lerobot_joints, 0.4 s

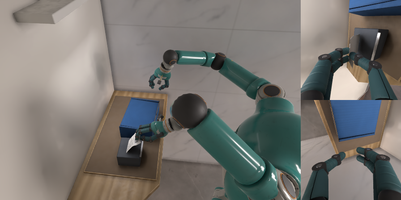R joints 93 58 -56 88 74 -97 35, 593 -234 220, 34 -11 -94, 92 23 30, 26, tips 0 -22 146, 12 21 147, -12 22 147. L joints 140 32 -128 118 -118 70 -38, 527 105 174, 76 29 -57, -54 -21 -82, 0, tips 0 4 144, 12 -9 146, -12 -8 146. Torso joints 469. Base. Camera 223 608 901, 34 -68 -65, -90 -44 0
{"right_j1.pos": 92.6, "right_j2.pos": 58.3, "right_j3.pos": -56.4, "right_j4.pos": 88.5, "right_j5.pos": 74.2, "right_j6.pos": -96.9, "right_j7.pos": 35.2, "right_grip.pos": 21, "right_thumb_x.pos": 0.0, "right_thumb_y.pos": -21.9, "right_thumb_z.pos": 145.8, "right_index_x.pos": 11.5, "right_index_y.pos": 21.4, "right_index_z.pos": 146.6, "right_middle_x.pos": -11.5, "right_middle_y.pos": 21.5, "right_middle_z.pos": 146.6, "left_j1.pos": 140.4, "left_j2.pos": 32.1, "left_j3.pos": -127.9, "left_j4.pos": 118.3, "left_j5.pos": -117.7, "left_j6.pos": 69.8, "left_j7.pos": -38.2, "left_grip.pos": 0, "left_thumb_x.pos": 0.0, "left_thumb_y.pos": 4.4, "left_thumb_z.pos": 143.8, "left_index_x.pos": 11.5, "left_index_y.pos": -8.8, "left_index_z.pos": 145.8, "left_middle_x.pos": -11.5, "left_middle_y.pos": -8.2, "left_middle_z.pos": 145.9, "t1.pos": 469.5, "forward.pos": 0.0, "left.pos": 0.0, "turn_left.pos": 0.0}

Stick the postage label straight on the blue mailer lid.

{"right_j1.pos": 92.6, "right_j2.pos": 58.3, "right_j3.pos": -56.4, "right_j4.pos": 88.5, "right_j5.pos": 74.2, "right_j6.pos": -96.9, "right_j7.pos": 35.2, "right_grip.pos": 21, "right_thumb_x.pos": 0.0, "right_thumb_y.pos": -21.7, "right_thumb_z.pos": 145.3, "right_index_x.pos": 11.5, "right_index_y.pos": 21.4, "right_index_z.pos": 146.7, "right_middle_x.pos": -11.5, "right_middle_y.pos": 20.6, "right_middle_z.pos": 146.1, "left_j1.pos": 141.6, "left_j2.pos": 33.3, "left_j3.pos": -127.7, "left_j4.pos": 118.1, "left_j5.pos": -116.6, "left_j6.pos": 69.4, "left_j7.pos": -40.1, "left_grip.pos": 0, "left_thumb_x.pos": 0.0, "left_thumb_y.pos": 0.9, "left_thumb_z.pos": 142.4, "left_index_x.pos": 11.5, "left_index_y.pos": -3.7, "left_index_z.pos": 143.7, "left_middle_x.pos": -11.5, "left_middle_y.pos": -2.0, "left_middle_z.pos": 142.9, "t1.pos": 469.4, "forward.pos": 0.0, "left.pos": 0.1, "turn_left.pos": 0.0}
